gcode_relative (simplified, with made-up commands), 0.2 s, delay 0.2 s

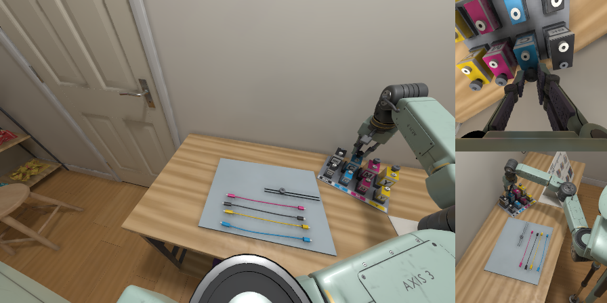R 830 -335 113, 22 -17 -96, 60 80 -1, 20. Base. Head 19 43. Camera 234 27 523, 69 24 -68, 33 -95 0

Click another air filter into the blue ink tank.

G91 G1 X0.3 Y-1.3 Z0.1 A0.0 B0.0 C0.0 S10.4
